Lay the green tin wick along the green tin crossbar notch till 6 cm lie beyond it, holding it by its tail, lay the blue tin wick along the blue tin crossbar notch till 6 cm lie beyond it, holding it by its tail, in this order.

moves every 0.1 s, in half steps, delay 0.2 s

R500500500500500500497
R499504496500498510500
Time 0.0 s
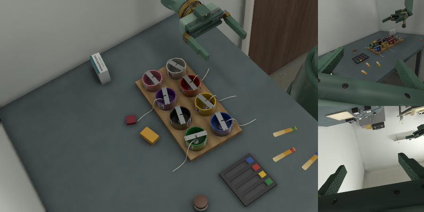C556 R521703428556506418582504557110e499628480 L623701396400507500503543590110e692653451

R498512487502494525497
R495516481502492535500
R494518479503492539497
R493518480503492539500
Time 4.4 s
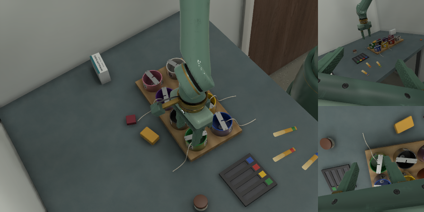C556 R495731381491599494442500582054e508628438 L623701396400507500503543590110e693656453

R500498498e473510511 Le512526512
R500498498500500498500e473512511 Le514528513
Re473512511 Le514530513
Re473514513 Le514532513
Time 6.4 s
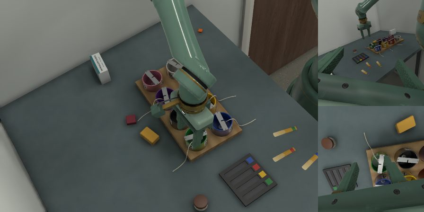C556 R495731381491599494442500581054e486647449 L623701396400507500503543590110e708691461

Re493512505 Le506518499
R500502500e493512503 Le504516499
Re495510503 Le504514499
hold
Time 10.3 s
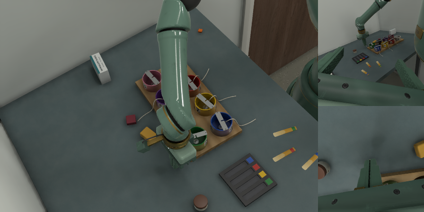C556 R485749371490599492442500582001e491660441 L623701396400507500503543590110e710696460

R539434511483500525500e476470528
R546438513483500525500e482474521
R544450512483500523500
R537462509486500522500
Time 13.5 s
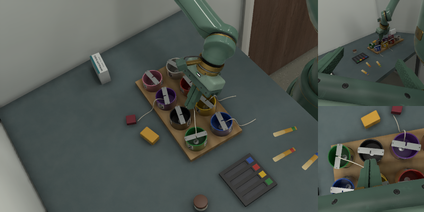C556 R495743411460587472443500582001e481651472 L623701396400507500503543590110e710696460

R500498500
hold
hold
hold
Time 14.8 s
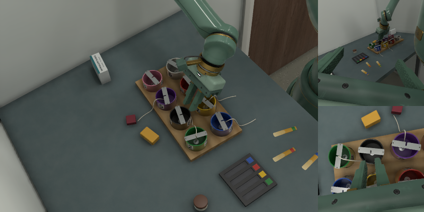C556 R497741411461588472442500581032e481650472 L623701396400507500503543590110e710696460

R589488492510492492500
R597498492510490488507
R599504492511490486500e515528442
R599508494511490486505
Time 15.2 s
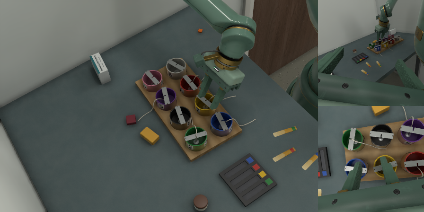C556 R513736409467591475438499578047e482654465 L623701396400507500503543590110e710696460

R593506493510490488500
R582508495508492489500
R564506496505494493500
R543504496505496495500
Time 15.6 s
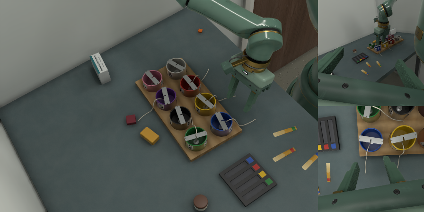C556 R532737408478595480432500573052e487661453 L623701396400507500503543590110e710696460

R521500498
R506498499500500498503
hold
R500500500
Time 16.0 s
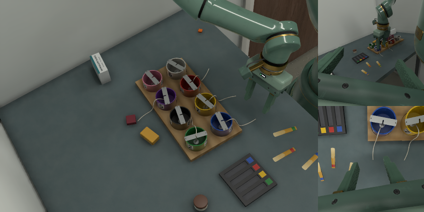C556 R540738408481596482430500572053e489663449 L623701396400507500503543590110e710696460

hold
hold
hold
R498518500505500495488
R496540499510500488470
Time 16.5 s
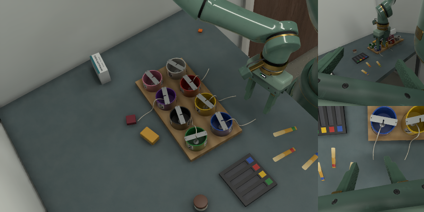C556 R540738407481597482430500572055e489663449 L623701396400507500503543590110e710696460

R494556499517500483500
R492562501518500481493
R494556499515498483500
R496544499511498486500
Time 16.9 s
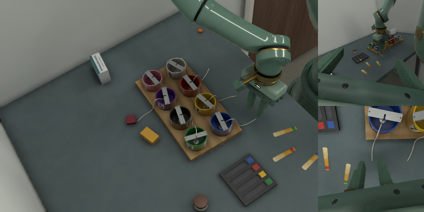C556 R539749407492599492431500572018e489665450 L623701396400507500503543590110e710696460

R500532500508500489500e506504491
R500524502505500493500
R498516500
R500512502502500500500
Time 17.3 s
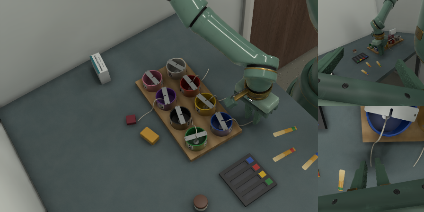C556 R539757407500600499430500572018e490666448 L623701396400507500503543590110e710696460

R500508502
R502506500
R500504500
hold
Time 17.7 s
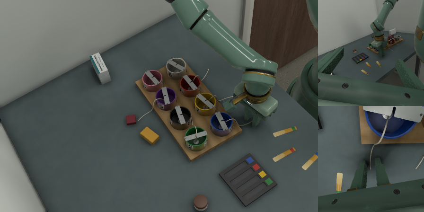C556 R539759407500600500430500572017e491667448 L623701396400507500503543590110e710696460

hold
R500502500
R500502500500500500497
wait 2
R500502500500500500497
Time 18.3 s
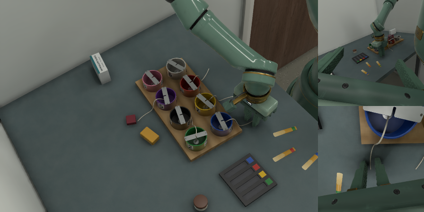C556 R539759407500600500430500571015e491667448 L623701396400507500503543590110e710696460

hold
R500502500500500500497
hold
R500502500500500500497
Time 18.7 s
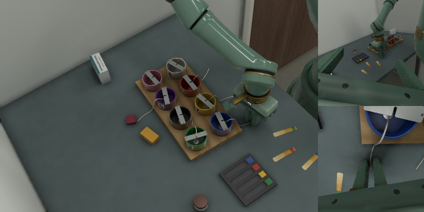C556 R539759407500600500430500571008e491667448 L623701396400507500503543590110e710696460

hold
hold
R500498500498502502500
R498478500493502507500
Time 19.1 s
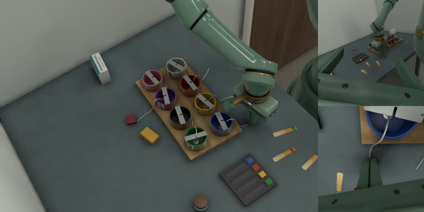C556 R539759407500600500430500571001e491667448 L623701396400507500503543590110e710696460

R496454499488500512500
R496436501485500517500
R494428501482500521500
R490424500478500522500
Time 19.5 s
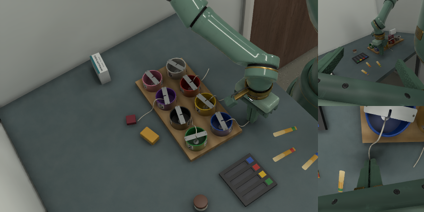C556 R538752407494600494430500572001e489665450 L623701396400507500503543590110e710696460

R482426499477500524500
R475434502477500526500
R471444501477500526500
R478458500480500521500e495492505
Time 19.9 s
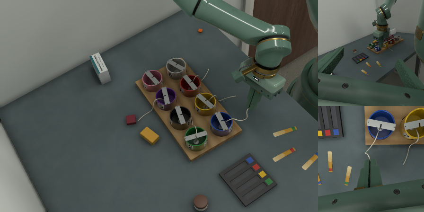C556 R535737407479595479430500572001e487661453 L623701396400507500503543590110e710696460

R484468499487500514500
R490476500
R494480501
R498488500
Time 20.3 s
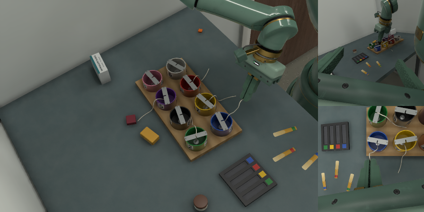C556 R531729407467589467430500572001e486659454 L623701396400507500503543590110e710696460

R500494500500500502496
hold
R502498500500500500500
hold
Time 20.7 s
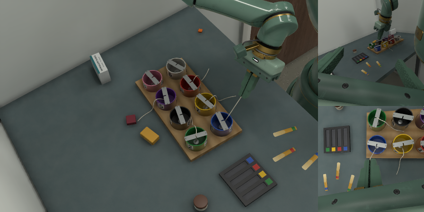C556 R530727407466588467430500572000e485659454 L623701396400507500503543590110e710696460

R500498500
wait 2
R485492495
R467486490
R458486486
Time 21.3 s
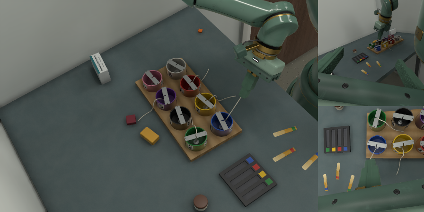C556 R530727407467588467430500572000e485658455 L623701396400507500503543590110e710696460

R456488486500498500500
R448494484500492500500
R440500483500486500500
R432510485500482502500
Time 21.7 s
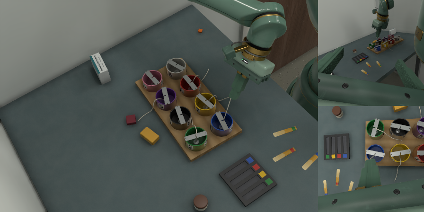C556 R521724404467588467429500571000e482652462 L623701396400507500503543590110e710696460

R425520486500478502500
R428534491500476500500
R434544496500476500500
R447550502500476500500
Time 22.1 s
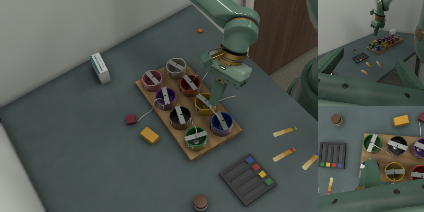C556 R507728400471588463420499561000e480647471 L623701396400507500503543590110e710696460

R460552507500478500500
R474548507500484500500
R483538505500488500500
R491522502
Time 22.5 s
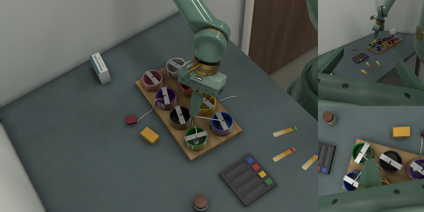C556 R497738401478588459412500547000e480647474 L623701396400507500503543590110e710696460

hold
hold
hold
R500500500500500500518
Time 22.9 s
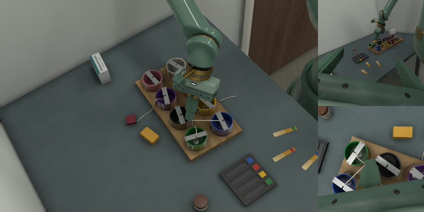C556 R495742401480588458410500544000e480648474 L623701396400507500503543590110e710696460

hold
hold
hold
R496486497500500500513
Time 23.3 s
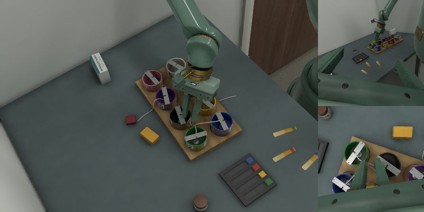C556 R495742401480588458410500544018e480648474 L623701396400507500503543590110e710696460

R489460494
R473440483500500500514
R455432469500500498500
R438434460502500498510
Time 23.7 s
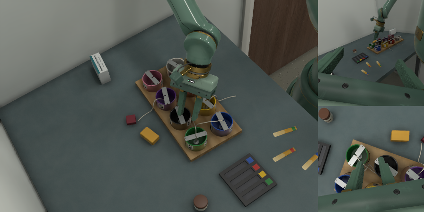C556 R492735399479588458410500543045e480644476 L623701396400507500503543590110e710696460

R431438455504502499500
R438448460504502499505
R453460469502500498500
R471476480
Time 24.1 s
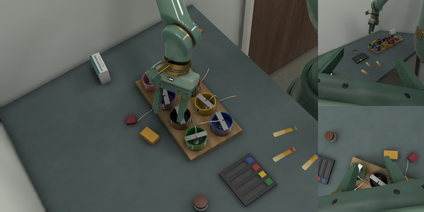C556 R479723391481590460410500544060e479640476 L623701396400507500503543590110e710696460

R487488492
hold
hold
R500500500
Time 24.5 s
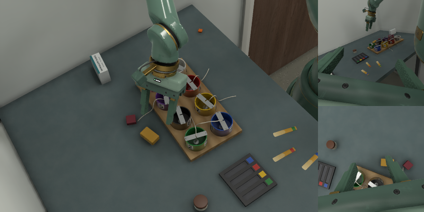C556 R475720388481590460410500543060e479640476 L623701396400507500503543590110e710696460

hold
hold
hold
hold
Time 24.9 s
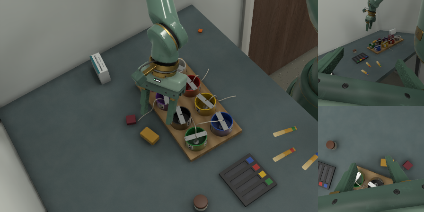C556 R475720388481590460410500543060e479640475 L623701396400507500503543590110e710696460

hold
hold
hold
hold
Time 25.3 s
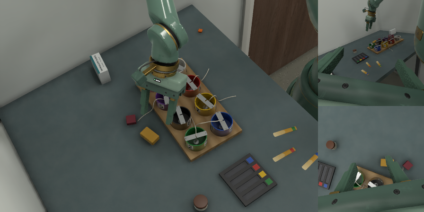C556 R475720388481590460410500543060e479640475 L623701396400507500503543590110e710696460

done
